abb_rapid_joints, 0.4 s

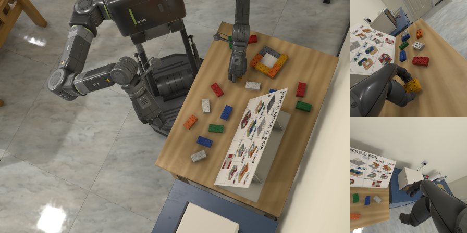R joints 95 28 -62 96 68 -96 46, 510 -81 447, 0 0 -100, 97 26 0, 54, tips 15 12 124, 23 81 125, 6 81 125, -10 40 66, -22 39 59. L joints -32 41 5 130 41 -56 -8, 269 275 37, 0 0 -100, -88 47 0, 25, tips 15 -25 124, 24 -65 126, 7 -66 125, -10 -41 57, -22 -42 51. Torso joints 355. Base. Camera 1061 42 1801, -36 -4 -93, 27 95 -15
T_ROB_R: MoveAbsJ [95.4,28.3,-62.2,95.7,68.3,-95.7,46.1], vmax, fine, tool0;
T_ROB_R: g_MoveTo 54.4;
T_ROB_R: Set_thumb [14.8,12.0,124.3];
T_ROB_R: Set_index [23.5,81.3,125.1];
T_ROB_R: Set_middle [5.8,81.3,125.3];
T_ROB_R: Set_ring [-9.8,40.2,66.0];
T_ROB_R: Set_little [-21.6,39.4,59.4];
T_ROB_L: MoveAbsJ [-31.6,40.5,4.8,129.8,41.2,-55.6,-8.0], vmax, fine, tool0;
T_ROB_L: g_MoveTo 25.3;
T_ROB_L: Set_thumb [14.9,-25.4,124.1];
T_ROB_L: Set_index [23.8,-65.5,125.5];
T_ROB_L: Set_middle [6.6,-66.1,125.1];
T_ROB_L: Set_ring [-10.0,-41.5,56.7];
T_ROB_L: Set_little [-21.7,-41.7,51.4];
Set_torso [354.9];
Set_base [0.0,0.0,0.0];

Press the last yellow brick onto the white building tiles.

T_ROB_R: MoveAbsJ [95.5,28.3,-62.1,95.6,68.3,-95.8,46.1], vmax, fine, tool0;
T_ROB_R: g_MoveTo 54.1;
T_ROB_R: Set_thumb [15.3,11.8,124.2];
T_ROB_R: Set_index [23.5,81.5,125.1];
T_ROB_R: Set_middle [6.1,81.0,125.0];
T_ROB_R: Set_ring [-9.9,40.2,65.8];
T_ROB_R: Set_little [-21.7,39.5,59.3];
T_ROB_L: MoveAbsJ [-40.8,60.5,15.7,123.1,82.5,-51.7,-47.9], vmax, fine, tool0;
T_ROB_L: g_MoveTo 10.4;
T_ROB_L: Set_thumb [19.0,-59.8,109.9];
T_ROB_L: Set_index [21.3,-46.0,118.8];
T_ROB_L: Set_middle [5.6,-49.5,117.7];
T_ROB_L: Set_ring [-10.0,-42.4,55.7];
T_ROB_L: Set_little [-21.2,-41.3,51.6];
Set_base [-0.1,0.0,0.0];
